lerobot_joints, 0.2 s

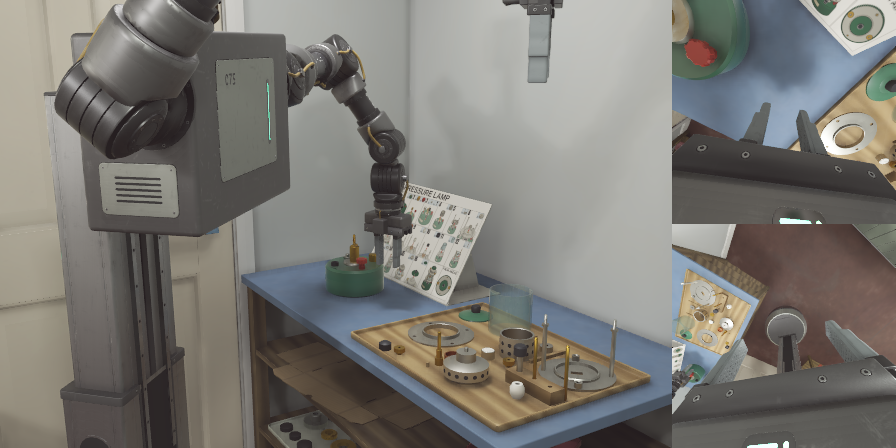R joints 141 -1 -131 70 -74 61 150, 555 -102 607, 0 0 -100, 0 -100 0, 110. L joints 17 98 -74 96 -32 3 -20, 195 682 123, 0 0 -100, 93 -36 0, 37. Torso joints 892. Base. Camera 580 -1041 639, -28 93 -23, 96 28 -2
{"right_j1.pos": 140.8, "right_j2.pos": -1.2, "right_j3.pos": -130.8, "right_j4.pos": 69.9, "right_j5.pos": -74.2, "right_j6.pos": 61.0, "right_j7.pos": 150.3, "right_grip.pos": 100, "left_j1.pos": 16.6, "left_j2.pos": 98.5, "left_j3.pos": -74.5, "left_j4.pos": 96.2, "left_j5.pos": -31.8, "left_j6.pos": 2.9, "left_j7.pos": -20.1, "left_grip.pos": 34, "t1.pos": 891.7, "forward.pos": 0.0, "left.pos": 0.0, "turn_left.pos": 0.0}

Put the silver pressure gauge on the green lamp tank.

{"right_j1.pos": 140.8, "right_j2.pos": -1.3, "right_j3.pos": -130.9, "right_j4.pos": 69.8, "right_j5.pos": -74.2, "right_j6.pos": 61.0, "right_j7.pos": 150.3, "right_grip.pos": 100, "left_j1.pos": 19.4, "left_j2.pos": 93.0, "left_j3.pos": -67.4, "left_j4.pos": 99.3, "left_j5.pos": -42.0, "left_j6.pos": -4.1, "left_j7.pos": -19.2, "left_grip.pos": 34, "t1.pos": 891.8, "forward.pos": -0.1, "left.pos": 0.0, "turn_left.pos": 0.0}
